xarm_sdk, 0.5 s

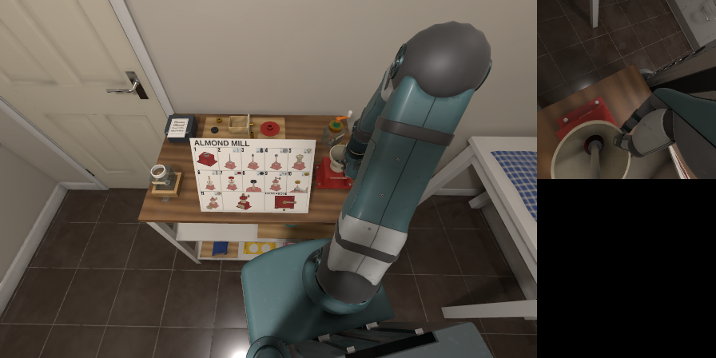R 431 -211 995, 60 5 -80, -79 -7 -60, 0, tips 16 39 124, 16 52 126, 7 45 63. Base. Head -12 58. Camera 8 159 1703, 51 -10 -85, -20 -98 0
arm.set_servo_cartesian([430.8, -210.6, 995.3, -142.9, 0.0, -84.8])
arm.set_gripper_position(0)
arm.move_thumb(16.2, 39.5, 123.8)
arm.move_index(16.4, 52.5, 125.7)
arm.move_middle(6.5, 45.1, 63.5)
base.move(0.0, 0.0, 0.0)
head.move(-11.6, 58.4)

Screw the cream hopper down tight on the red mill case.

arm.set_servo_cartesian([439.4, -192.5, 996.5, -142.8, 0.2, -106.0])
arm.move_thumb(15.1, 54.2, 117.7)
arm.move_index(20.3, 33.8, 117.7)
arm.move_middle(6.5, 45.1, 63.4)
base.move(-0.1, 0.0, -0.1)
head.move(-11.4, 58.4)
